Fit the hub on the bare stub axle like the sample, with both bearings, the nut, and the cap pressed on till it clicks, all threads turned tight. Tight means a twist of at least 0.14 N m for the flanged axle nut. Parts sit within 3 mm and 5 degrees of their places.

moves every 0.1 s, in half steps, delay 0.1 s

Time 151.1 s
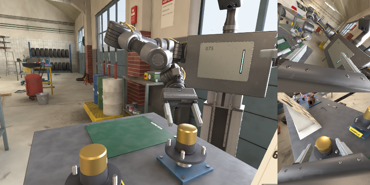C512 R533544360506557418400500493078e473475435 L592488371440507580572462558110e677531328

R489412547
R495436530502500500500
R503476506
R508506497
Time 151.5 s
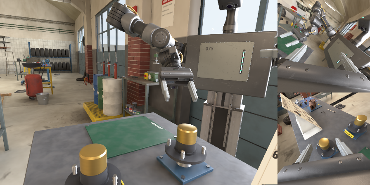C512 R531528368506557418400500493078e474455443 L592488371440507580572462558110e677531328

R509508507
R506496519
R504492517
hold
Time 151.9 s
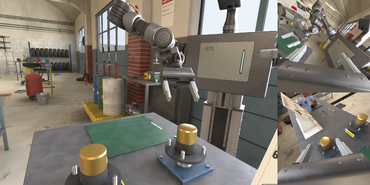C512 R533529370506558418400500493078e476453441 L592488371440507580572462558110e677531328

hold
hold
hold
hold
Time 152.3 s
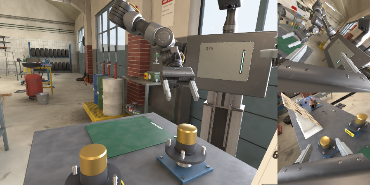C512 R533529370506558418400500493078e477452442 L592488371440507580572462558110e677531328

hold
hold
R500500500
hold
hold
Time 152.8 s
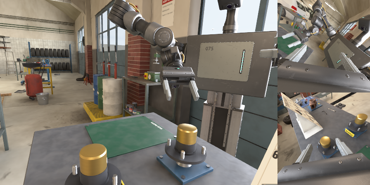C512 R533529370506558418400500493078e477452442 L592488371440507580572462558110e677531328

hold
hold
hold
hold
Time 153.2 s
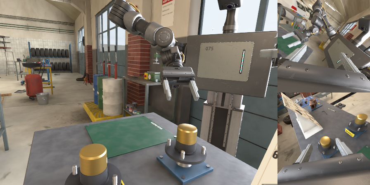C512 R533529370506558418400500493078e477452442 L592488371440507580572462558110e677531328

hold
hold
hold
hold
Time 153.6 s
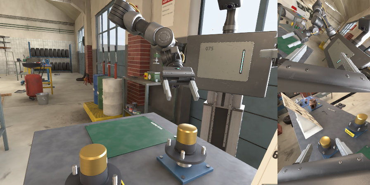C512 R533529370506558418400500493078e477452442 L592488371440507580572462558110e677531328

done
